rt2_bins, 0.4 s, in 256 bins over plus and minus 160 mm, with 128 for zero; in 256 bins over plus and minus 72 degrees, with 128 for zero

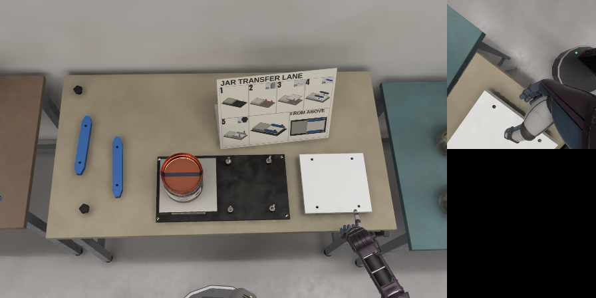R 432 -426 81, 88 -6 -47, -47 -6 -88, 60, tips 13 4 104, 17 76 106, 3 79 105, -11 79 102, -24 80 90. Base. Camera 41 35 1608, 38 0 -93, 6 -100 3

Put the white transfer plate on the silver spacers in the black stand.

0 160 130 90 127 128 129 154 128 136 128 128 116 128 128 116 128 128 116 128 128 115 128 128 128 128
